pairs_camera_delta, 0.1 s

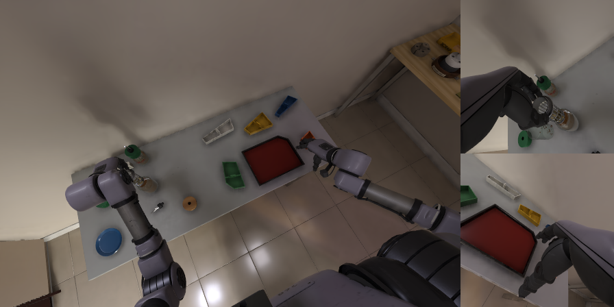R 334 16 796, 0 36 93, -43 -84 33, 96, tips 15 -12 123, 26 105 124, 5 106 125, -16 106 122, -40 102 103. L -388 75 683, 0 36 93, 43 85 -32, 36, tips 16 -18 125, 22 -67 126, 5 -70 125, -12 -43 56, -28 -40 51. Base. Camera 895, 0 -36 -93

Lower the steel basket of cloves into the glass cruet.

R: position x=+0 y=+0 z=+0 | L: position x=+1 y=+5 z=+12 rotation rx=+0.5 ry=+0.0 rz=+0.0 grip=-15 thumb thumb_x=+2 thumb_y=-16 thumb_z=-2 index index_x=-1 index_y=+9 index_z=-2 middle middle_x=+0 middle_y=+9 middle_z=-3 ring ring_x=+0 ring_y=+0 ring_z=+0 little little_x=+0 little_y=+0 little_z=+0 | base forward=+0 left=+0 turn_left=+0.0
